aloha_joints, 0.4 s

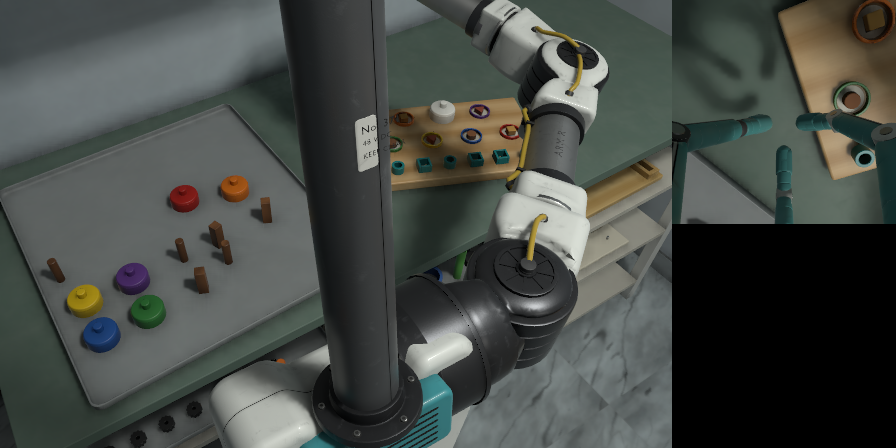R joints 102 55 -82 74 -92 100 0, 644 -355 83, 0 -1 -100, -94 -34 0, 26, tips 0 -19 199, 17 9 199, -17 10 199. Torso joints 218. Base. Camera -164 134 836, 59 -33 -74, -49 -87 0
[1.786, 0.953, -1.433, 1.294, -1.608, 1.740, -0.008, 0.15, 0.000, -0.019, 0.199, 0.017, 0.009, 0.199, -0.017, 0.010, 0.199, 0.218, 0.000, 0.000, 0.000]

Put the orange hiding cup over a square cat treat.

[1.784, 0.771, -1.437, 1.343, -1.588, 1.731, 0.226, 0.15, 0.000, -0.019, 0.199, 0.017, 0.009, 0.199, -0.016, 0.009, 0.199, 0.218, 0.000, 0.000, 0.000]
